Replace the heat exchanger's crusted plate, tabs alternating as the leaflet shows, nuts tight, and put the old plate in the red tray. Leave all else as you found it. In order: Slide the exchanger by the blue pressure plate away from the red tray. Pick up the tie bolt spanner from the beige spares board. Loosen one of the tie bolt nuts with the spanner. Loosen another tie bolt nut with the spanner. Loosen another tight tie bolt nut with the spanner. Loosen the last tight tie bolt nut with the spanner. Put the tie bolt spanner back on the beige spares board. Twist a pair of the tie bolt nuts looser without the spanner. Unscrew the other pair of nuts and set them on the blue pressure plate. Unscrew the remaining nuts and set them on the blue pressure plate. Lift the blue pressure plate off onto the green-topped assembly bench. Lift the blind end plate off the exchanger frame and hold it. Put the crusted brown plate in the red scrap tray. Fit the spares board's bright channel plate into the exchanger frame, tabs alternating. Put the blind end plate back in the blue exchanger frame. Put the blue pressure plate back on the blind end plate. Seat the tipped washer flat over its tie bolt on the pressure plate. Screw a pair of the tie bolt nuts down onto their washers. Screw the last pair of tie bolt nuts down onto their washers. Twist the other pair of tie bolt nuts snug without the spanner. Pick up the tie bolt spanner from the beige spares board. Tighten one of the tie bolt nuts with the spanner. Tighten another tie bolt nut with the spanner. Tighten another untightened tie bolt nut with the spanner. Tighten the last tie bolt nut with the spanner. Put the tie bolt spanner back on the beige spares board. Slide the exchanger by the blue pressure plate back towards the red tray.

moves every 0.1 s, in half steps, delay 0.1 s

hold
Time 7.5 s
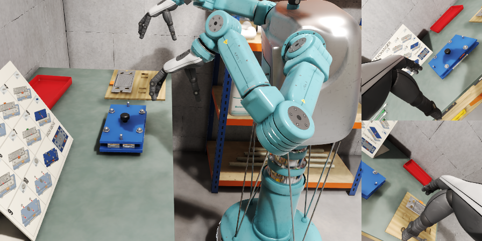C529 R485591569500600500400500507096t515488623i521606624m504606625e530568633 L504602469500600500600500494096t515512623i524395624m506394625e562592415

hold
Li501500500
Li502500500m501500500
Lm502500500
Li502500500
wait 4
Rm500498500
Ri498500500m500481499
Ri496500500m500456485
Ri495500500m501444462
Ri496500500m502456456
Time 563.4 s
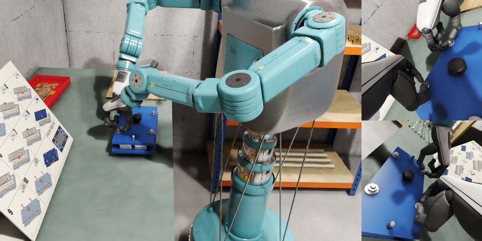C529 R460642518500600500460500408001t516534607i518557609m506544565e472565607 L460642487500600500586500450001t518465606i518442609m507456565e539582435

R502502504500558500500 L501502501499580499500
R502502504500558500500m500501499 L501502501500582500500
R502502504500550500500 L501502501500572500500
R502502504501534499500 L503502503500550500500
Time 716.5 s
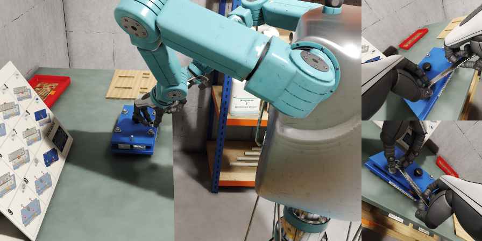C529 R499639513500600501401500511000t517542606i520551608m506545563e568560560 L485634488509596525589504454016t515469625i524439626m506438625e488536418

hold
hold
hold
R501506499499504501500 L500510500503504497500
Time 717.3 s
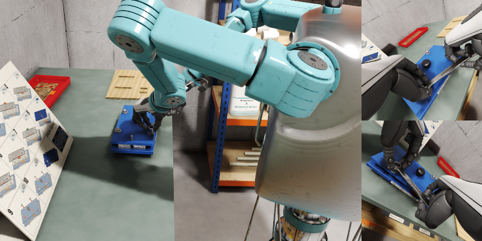C529 R499642512500600500401500514000t517542606i520551608m506545563e567562560 L485638488512595528588503453016t515469625i524439626m506438625e484543413

L500502500
Rt501505497i500494496
Rt501503498i500496497
Rt501502499i500497498
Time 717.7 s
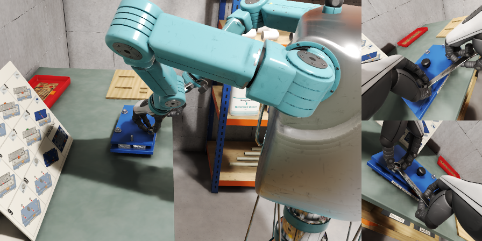C529 R499642512500600500401500514000t517541606i519551608m506545563e567563560 L485638488512595529588503452016t515469625i524439626m506438625e484543412

R499496499m500499501 L500500500504500498500
R497492497m500499502 L500502497508500497500
R496492499500498500500 L499504499508498494500e489526471
R496496504500494500500 L499502501504494496500
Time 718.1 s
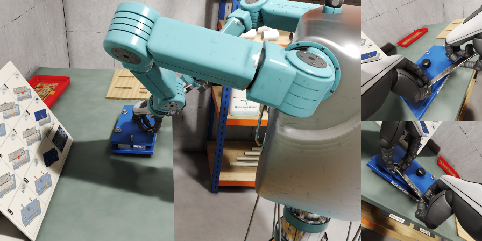C529 R499641512500600500401500513000t517541606i519552608m507544564e567562559 L485638487514593533588503453016t515469625i524439626m506438625e483546409

R500500506500498500500 L502500504500498500500e495518490
R510502501500508500500t501503499i501496498 L504500504497508503500e495516485
R511508497t501504498i501495497 L501502501494508503500e497514492
R499514501500496500500t501505498i501494496m500501499 L501502501489498506500e500510508
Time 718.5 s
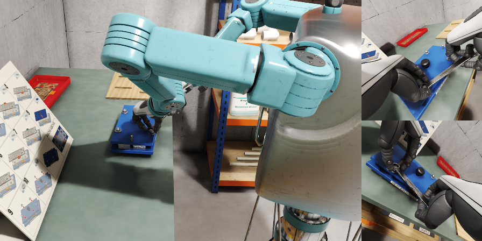C529 R500641512500600500401499515000t517541606i519552608m507544565e568562560 L485638488514594531587503451016t515469625i524440626m506438625e482550407

R495520506 L503502503485494508500e502508518
R500516503500502500500t501506497i501493495m500501498 L503502503485500508500
R507516496 L501504501489504506500e502502513
R501510496500502500500t501507497 L500502500493502504500
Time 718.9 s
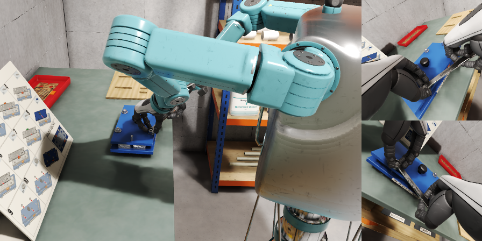C529 R500645513500600500401500515000t517542606i519551608m507545563e567565559 L486639488509597522587503452016t515469625i524440626m506438625e482550410

R497506500500498500500 L500502500496498502500e499510499
R497502500
hold
hold
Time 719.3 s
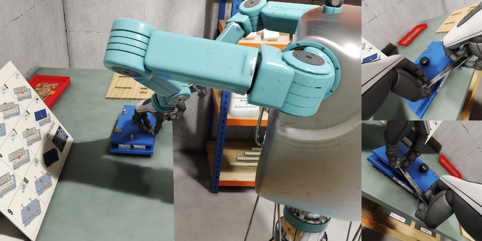C529 R499646513500600500401500514000t517542606i519552608m507545563e567565559 L486639488508598520588503452016t515469625i524439626m506438625e482552410

hold
hold
R500500500 L499500499
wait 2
Lt500499500m500501500
Lt499500500m500499500e498508496
Lt500501500i500499500
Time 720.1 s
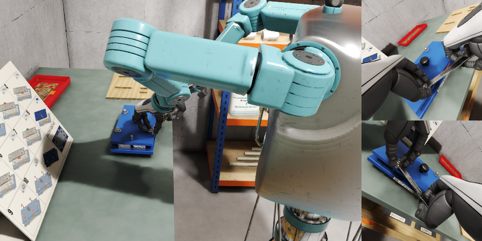C529 R499646513500600500401500514000t517542606i519552608m507545563e567565559 L485639488508598520588503452016t516469625i524439626m506438626e482552410

Lt500502500i500498500m500498500
Lt500503500i500497500m500497500
Lt500503500i500496500m500497500
Lt500507500i500490500m500492500
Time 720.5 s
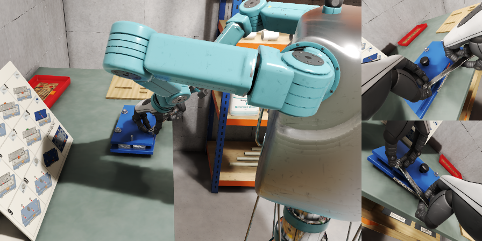C529 R499646513500600500401500514000t517542606i519552608m507545563e567565559 L485639488508598520588503452020t515472625i524437626m506435626e482553409

Lt500509500i500489500m500491500
hold
hold
hold
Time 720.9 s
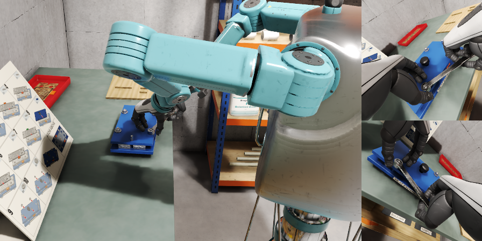C529 R499646513500600500401500514000t517542606i519552608m507545563e567565559 L485639488508598520588503452038t515480625i524426626m506427626e482553409

hold
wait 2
L500498500e498506493
Le498510493
L499492499
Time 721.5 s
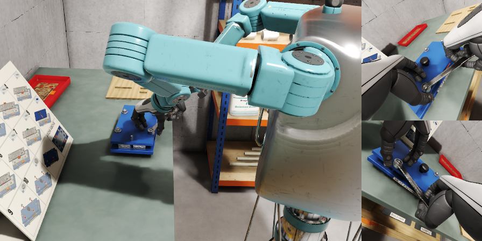C529 R499646513500600500401500514000t517542606i519552608m507545563e567565559 L485639488508598520588503452040t515481625i524426626m506426626e482554409

L500482500
L497466506499512504500
L492456512499534507500
L485458519500554511500e499474469
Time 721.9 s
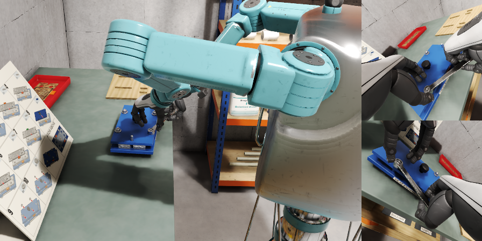C529 R499646513500600500401500514000t517542606i519552608m507545563e567565559 L485633489507598519582505443040t515481625i524426626m506426626e482549407

L481476523500566514500e498488470
L478492526502572516500e501484490
L477498528505576515500e506474514
L477498530508578515500
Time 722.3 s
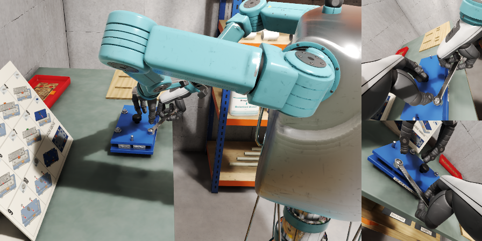C529 R499646513500600500401500514000t517542606i519552608m507545563e567565559 L480630494506598517544512411040t515481625i524426626m506426626e482545405

L477498530510580512500
L477500528512578511500
L480500528513576509500e509520552
L482504525512570508500e498556537
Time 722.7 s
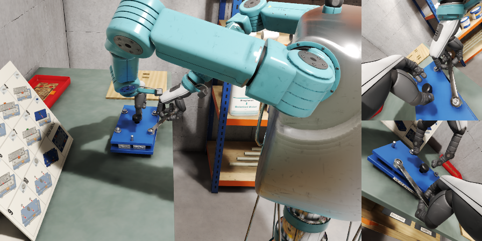C529 R499646513500600500401500514000t517542606i519552608m507545563e567565559 L475630500507598521489522403040t515481625i524426626m506426626e485543416

L484508520511564505500e497578530
L485518513509546503500e499578521
L492528506504522501500e500560511
L500534500e499544501
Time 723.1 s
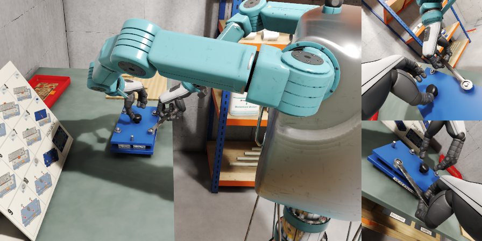C529 R499646513500600500401500514000t517542606i519552608m507545563e567565559 L473633503512597523457526413040t515481625i524426626m506426626e485557420

L500532500e500534500
L500524500e500524500
hold
hold
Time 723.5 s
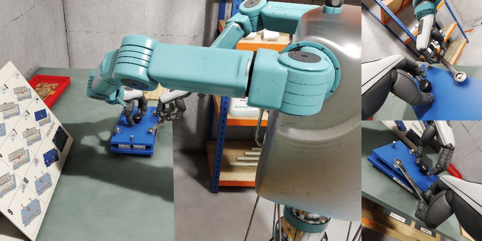C529 R499646513500600500401500514000t517542606i519552608m507545563e567565559 L473638503512597523458526413040t515481625i524426626m506426626e485562420

hold
L500502500t500492500i500507500m500506500
hold
Li500507500
Lt500493500i499507500m500506500
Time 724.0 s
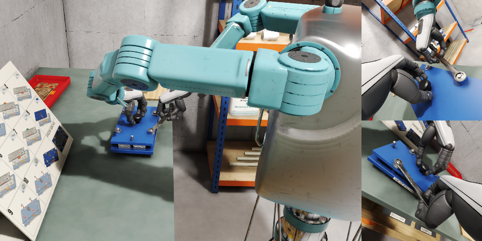C529 R499646513500600500401500514000t517542606i519552608m507545563e567565559 L473638503512597523458526413028t515474625i524432626m506431626e485562420

Lt500499500i499507500m500506500
Lt500492498i499505499m500504499
Lt502476492i498512496m499510495
Lt504462484i497518493m499516492
Lt505459481i497521492m499518491
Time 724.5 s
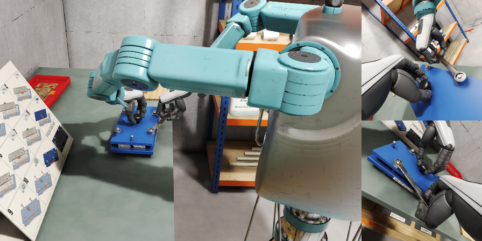C529 R499646513500600500401500514000t517542606i519552608m507545563e567565559 L473638503512597523458526413022t515472624i524435626m506434625e485562420

Li497522491m499520491e498506493
hold
L499500501
Lm501518492
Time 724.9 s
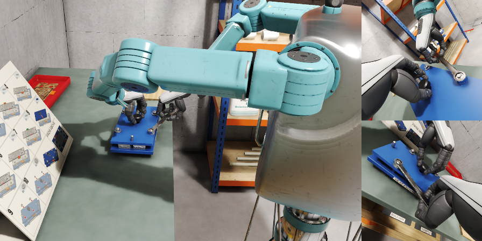C529 R499646513500600500401500514000t517542606i519552608m507545563e567565559 L473639503512597523458526413021t515471624i525435626m504435625e484563419

hold
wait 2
L501508499
R501500499500502500500 L501516499
R511506494500512500500 L501524501
